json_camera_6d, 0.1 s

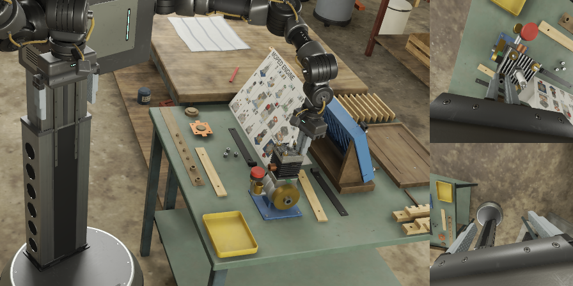R -310 -80 1258, -15 81 57, -71 32 -63, 110. L 270 17 1873, -15 81 57, -52 -55 65, 12. Base. Camera 2086, 15 -81 -57
{"right": {"position": [-0.310, -0.080, 1.258], "rotation": [0.692, 0.495, -0.525, -0.707, 0.316, -0.633], "gripper": 0.110}, "left": {"position": [0.270, 0.017, 1.873], "rotation": [-0.839, 0.200, -0.506, -0.523, -0.551, 0.650], "gripper": 0.012}, "base": [0.000, 0.000, 0.000]}

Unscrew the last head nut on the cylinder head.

{"right": {"position": [-0.310, -0.080, 1.258], "rotation": [0.692, 0.495, -0.525, -0.707, 0.316, -0.633], "gripper": 0.110}, "left": {"position": [0.271, 0.017, 1.873], "rotation": [-0.434, 0.462, -0.773, -0.888, -0.361, 0.284], "gripper": 0.000}, "base": [0.000, 0.000, 0.000]}
